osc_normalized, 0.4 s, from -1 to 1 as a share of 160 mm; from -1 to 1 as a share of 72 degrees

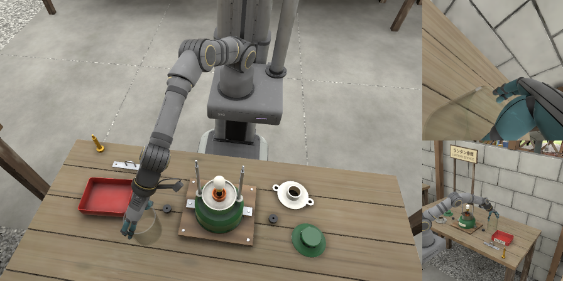R 651 -215 108, -4 -15 -99, 94 -34 1, 81, tips 13 -14 101, 18 90 104, 3 85 106. Base. Camera 907 44 868, -59 -11 -80, -15 99 -2

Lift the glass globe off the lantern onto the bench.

[0.000, 0.000, 0.000, 0.000, 0.000, 0.000, -1.00, 0.004, -0.058, -0.024, 0.001, 0.052, -0.019, -0.001, 0.047, 0.000, 0.000, 0.000, 0.000]
